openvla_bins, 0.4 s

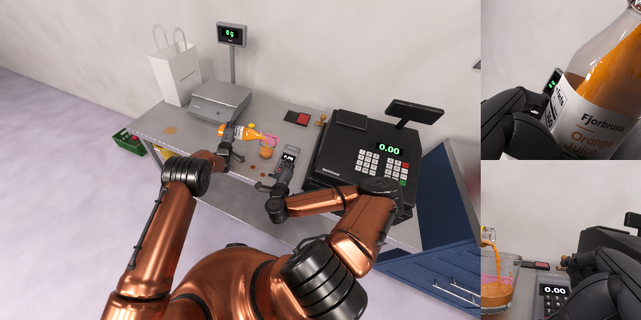R 163 32 746, -13 -31 94, 70 -70 -13, 81, tips 13 -10 103, 18 89 104, 3 90 105, -11 90 102. L -33 -141 852, 16 -33 93, -7 94 34, 63, tips 13 2 105, 17 -73 106, 3 -73 105, -11 -74 102. Camera 678, 0 -63 -78

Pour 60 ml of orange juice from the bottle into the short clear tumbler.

128 128 128 128 128 128 255 128 128 128 128 128 128 128 128 128 128 128 128 130 132 131 118 146 113 152 128 128 128 128 128 128 128 128 128 128 128 128
